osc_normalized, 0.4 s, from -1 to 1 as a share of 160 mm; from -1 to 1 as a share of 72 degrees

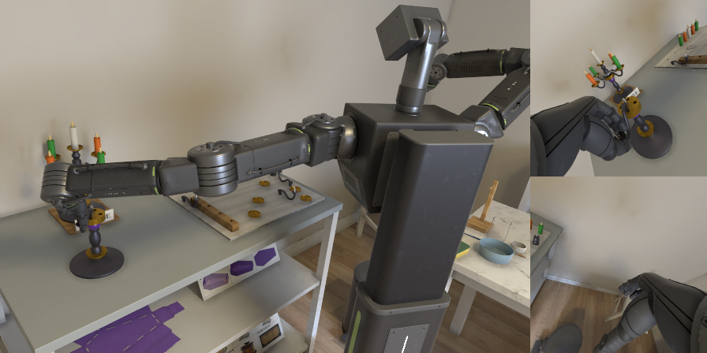R 482 -300 1184, 0 0 -100, 100 0 0, 81, tips 13 -10 103, 18 89 104, 3 90 105, -11 90 102, -24 88 86. L 97 768 1008, 15 -12 -98, -95 -28 -11, 14, tips 13 -25 104, 20 -49 105, 5 -54 105, -8 -36 48, -18 -35 44. Base. Camera -803 594 1543, 87 -25 -42, -24 -97 9

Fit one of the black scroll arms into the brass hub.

[0.000, 0.000, 0.000, 0.000, 0.000, 0.000, -1.00, 0.000, 0.000, 0.000, 0.000, 0.000, 0.000, 0.000, 0.000, 0.000, 0.000, 0.000, 0.000, 0.000, 0.000, 0.000, 0.001, 0.002, -0.074, 0.000, 0.000, 0.000, 1.00, -0.003, 0.007, 0.002, 0.000, 0.000, 0.000, 0.000, 0.000, 0.000, 0.001, 0.001, 0.006, -0.003, 0.003, 0.006, 0.000, 0.000, 0.000]
